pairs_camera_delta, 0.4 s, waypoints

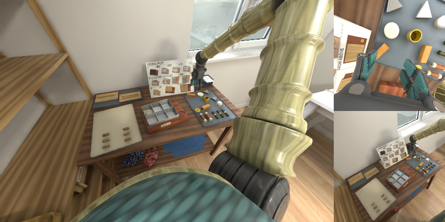R 236 -202 919, -1 71 71, 33 67 -67, 69. Head -33 46. Camera 651, 0 -70 -72

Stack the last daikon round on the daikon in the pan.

position x=+66 y=-18 z=+39 rotation rx=+0.3 ry=+0.2 rz=-0.2 | head pan=+0.1 tilt=+0.0
